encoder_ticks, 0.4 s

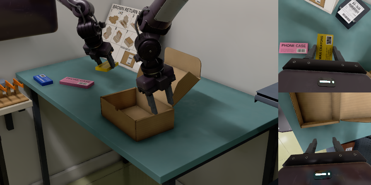R joints 89 42 -125 114 -51 -29 67, 416 -169 132, 25 0 -97, 97 -1 25, 54. L joints 72 60 -110 107 -43 -49 153, 483 310 121, 47 25 -84, 47 -88 0, 55. Torso joints 858. Base. Camera -221 -1006 635, 50 77 -40, 83 -56 -2
3061,2522,625,3348,1467,1723,2807,54,2865,2725,797,3262,1562,1493,3786,55,858,0,0,2048

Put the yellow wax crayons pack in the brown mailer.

3060,2522,624,3348,1468,1723,2807,54,2810,2646,816,3352,1514,1384,3825,53,858,0,0,2048
